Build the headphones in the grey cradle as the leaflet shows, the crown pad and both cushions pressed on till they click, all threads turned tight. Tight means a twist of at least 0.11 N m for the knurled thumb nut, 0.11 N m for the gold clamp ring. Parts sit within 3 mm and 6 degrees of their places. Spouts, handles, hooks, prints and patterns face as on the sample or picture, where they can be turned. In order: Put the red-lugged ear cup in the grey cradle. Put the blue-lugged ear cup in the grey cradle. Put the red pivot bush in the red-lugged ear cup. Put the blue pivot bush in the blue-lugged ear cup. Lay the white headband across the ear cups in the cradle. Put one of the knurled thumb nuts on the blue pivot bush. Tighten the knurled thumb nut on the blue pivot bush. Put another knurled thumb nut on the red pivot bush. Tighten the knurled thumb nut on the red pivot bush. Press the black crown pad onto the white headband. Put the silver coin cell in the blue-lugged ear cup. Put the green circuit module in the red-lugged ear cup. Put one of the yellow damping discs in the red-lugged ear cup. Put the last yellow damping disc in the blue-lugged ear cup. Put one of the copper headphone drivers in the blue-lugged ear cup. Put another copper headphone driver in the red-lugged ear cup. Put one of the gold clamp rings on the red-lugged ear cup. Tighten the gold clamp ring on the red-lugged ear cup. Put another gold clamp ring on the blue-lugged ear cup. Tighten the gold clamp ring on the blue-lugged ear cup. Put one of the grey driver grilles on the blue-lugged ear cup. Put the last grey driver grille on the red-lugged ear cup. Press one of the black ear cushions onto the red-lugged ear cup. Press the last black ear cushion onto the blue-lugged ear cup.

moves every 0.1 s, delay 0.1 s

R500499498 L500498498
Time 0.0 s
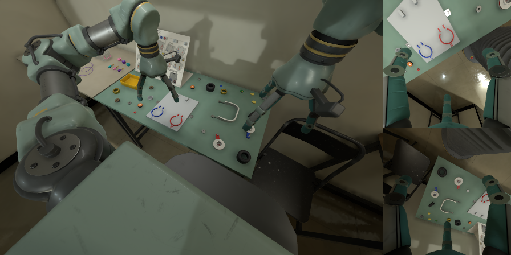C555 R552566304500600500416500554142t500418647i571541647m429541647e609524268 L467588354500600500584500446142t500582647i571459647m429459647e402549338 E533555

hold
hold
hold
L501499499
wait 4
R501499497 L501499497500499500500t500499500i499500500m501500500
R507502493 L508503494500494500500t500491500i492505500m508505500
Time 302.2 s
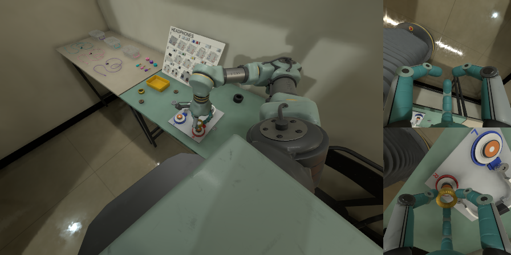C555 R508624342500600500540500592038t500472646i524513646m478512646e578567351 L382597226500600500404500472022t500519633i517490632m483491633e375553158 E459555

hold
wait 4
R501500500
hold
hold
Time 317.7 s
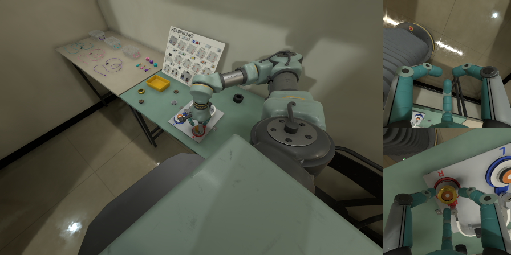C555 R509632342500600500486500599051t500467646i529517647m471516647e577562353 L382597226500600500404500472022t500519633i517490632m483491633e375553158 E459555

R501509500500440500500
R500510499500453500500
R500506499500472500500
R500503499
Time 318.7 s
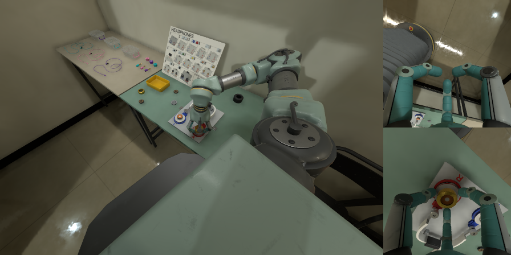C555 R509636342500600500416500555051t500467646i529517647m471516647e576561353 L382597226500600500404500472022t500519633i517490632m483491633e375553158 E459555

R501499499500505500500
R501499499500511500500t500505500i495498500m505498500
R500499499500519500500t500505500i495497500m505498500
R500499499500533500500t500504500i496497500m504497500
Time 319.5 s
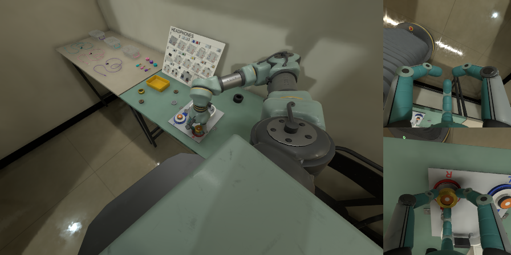C555 R509636342500600500465500594039t500473646i524513647m477515647e577563353 L382597226500600500404500472022t500519633i517490632m483491633e375553158 E459555

R501499499501575501500m511491495
R501499499501576501500m511492495
R501499499500576501500
R501499499500576500500
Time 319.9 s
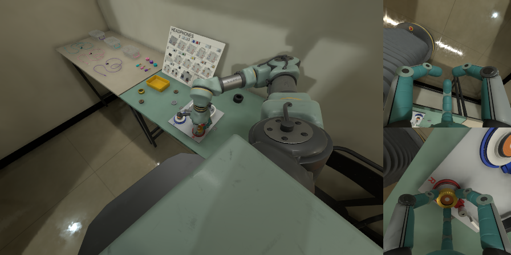C555 R509636342500600500550500587038t500473646i523513646m477514646e578566352 L382597226500600500404500472022t500519633i517490632m483491633e375553158 E459555

R501499499500576500500
R501498499500576500500
R501498499500576500500
R501498499500576500500
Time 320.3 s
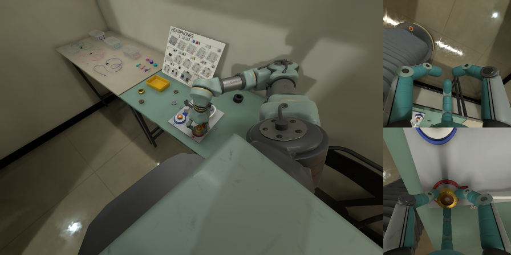C555 R509636342500600500599500515038t500473646i523513646m477514646e578569351 L382597226500600500404500472022t500519633i517490632m483491633e375553157 E459555

R501499499500576500500
R501499499501576500500
R501499499501576500500
R500499499500576500500
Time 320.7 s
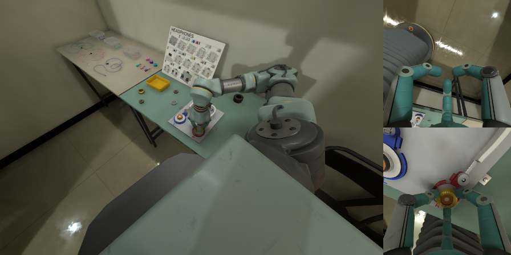C555 R509636342500600500574500433037t500473646i523513646m477513646e579573350 L382597226500600500404500472022t500519633i517490632m483491633e375553157 E459555

R500499499500576500500
R500499500500576500500
R501499500500576500500
R501499500500576500500
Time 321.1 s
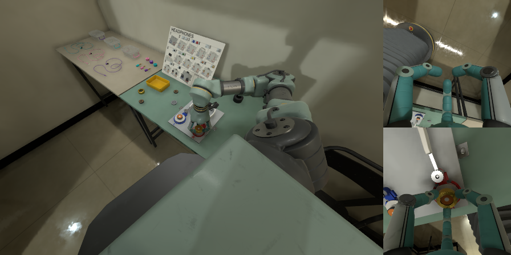C555 R509636342500600500495500400038t500473646i523513646m477513646e579577348 L382597226500600500404500472022t500519633i517490632m483491633e375553158 E459555

R501499499500576500500
R500499499500576500500e497513496
R500498499501575500500
R501498500501575500500
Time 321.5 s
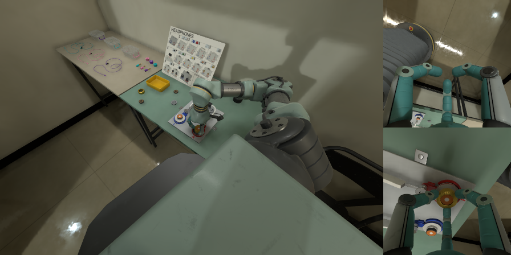C555 R509637342500600500419500442038t500473646i523513646m477513646e579582346 L382597226500600500404500472022t500519633i517490632m483491633e375553158 E459555

R501499500500572500500
R501499499500551500500
R501499499500528500500
hold
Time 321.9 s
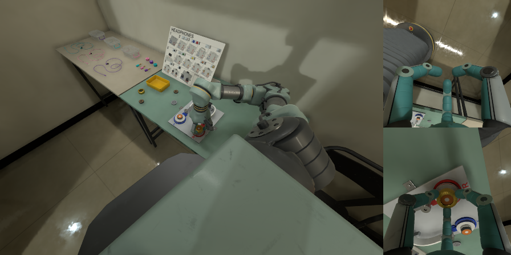C555 R509636342500600500401500512037t500473646i523513646m477513646e578587344 L382597226500600500404500472022t500519633i517490632m483491633e375553158 E459555

hold
hold
R501498500500498500500t500507498i491496497m509495497
R501497500500496500500t500502499i497499499m503498499
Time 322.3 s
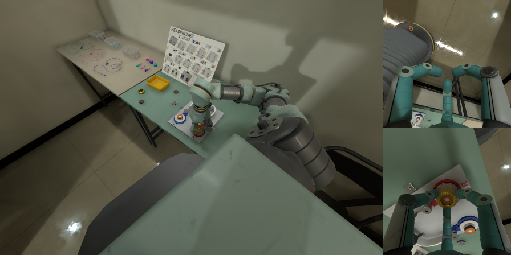C555 R509636342500600500401500516038t500473646i523513646m476513646e578588344 L382597226500600500404500472022t500519633i517490632m483491633e375553158 E459555

R501492500500490500500t500499500i501500500m499500500
R501488499500481500500t500498500i502501500m498501500
R500487499500464500500t500497500i503501500m498502500
R500490499500447500500t500496500i503502500m498502500
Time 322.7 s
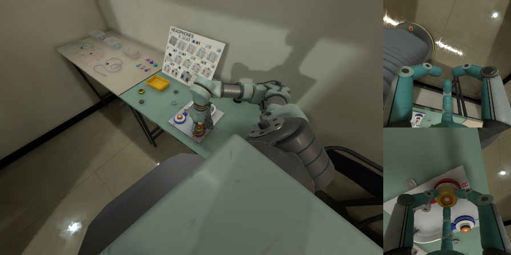C555 R509634342500600500400500502042t500471646i525514646m474514647e578586345 L382597226500600500404500472022t500519633i517490632m483491633e375553158 E459555

R501494499500436500500i503502500m497502500
R501497499500431500500i503502500
R501498500500430500500t500499500
R501499500500430500500t500499500
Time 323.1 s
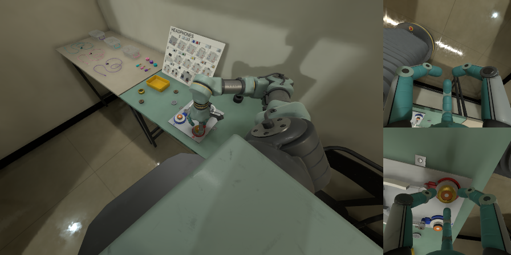C555 R509632342500600501424500435049t500468646i528516646m472516647e579580347 L382597226500600500404500472022t500519633i517490632m483491633e375553158 E459555

R501499500500430500500
R501499499500430500500
R501499499500430500500
R501499499500430500500
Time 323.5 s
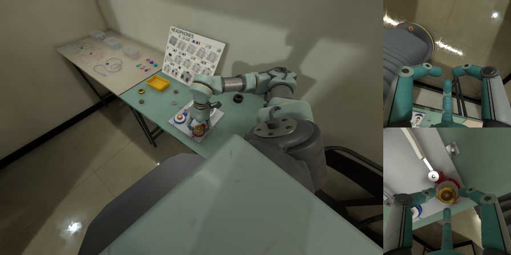C555 R509632342500600500496500400050t500467646i529517646m471516647e579575349 L382597226500600500404500472022t500519633i517490632m483491633e375553158 E459555

R501499500500430500500
R500498500500430500500
R500498500500430500500
R501498499500430500500
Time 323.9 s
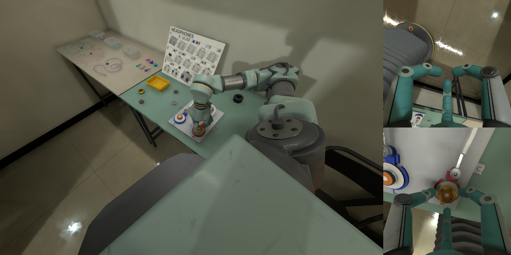C555 R509632342500600500571500430050t500467646i529517646m471516647e579571350 L382597226500600500404500472022t500519633i517490632m483491633e375553158 E459555

R501499499500430500500
R501499499500430500500
R501499499500430500500
R501499500500430500500
